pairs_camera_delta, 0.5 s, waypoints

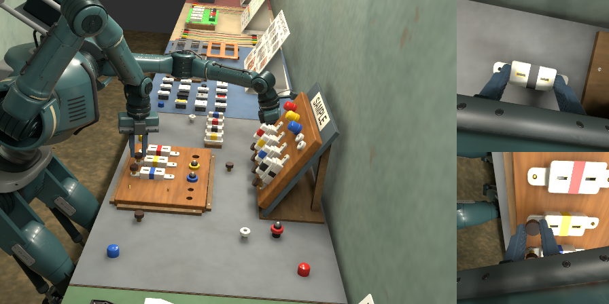R -263 1 1546, -8 88 46, 97 -4 25, 22. L 173 -43 1781, 29 86 42, -8 45 -89, 68. Base. Camera 1595, 8 -88 -46

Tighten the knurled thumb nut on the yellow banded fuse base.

R: position x=+0 y=+0 z=+0 rotation rx=+2.5 ry=-27.7 rz=-14.5 grip=+15 | L: position x=+0 y=+0 z=+0 rotation rx=+0.0 ry=-0.1 rz=+0.0 grip=-10 | base forward=+0 left=+0 turn_left=+0.0
